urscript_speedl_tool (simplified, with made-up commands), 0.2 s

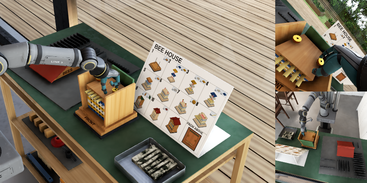R -95 954 1274, -1 100 0, 76 0 65, 26, tips 13 13 104, 14 66 105, 5 36 62. Base. Camera 1131, 0 60 80, 100 -1 0

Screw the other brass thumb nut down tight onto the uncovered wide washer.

speedl(in_tool([-0.006, 0.023, 0.005, 0.00, 0.00, 0.00]), a=5)
rq_move(190)
set_thumb([0.000, 0.010, 0.000])
set_index([0.003, 0.024, 0.001])
set_middle([0.000, 0.000, 0.000])
set_base([0.000, 0.000, 0.00])
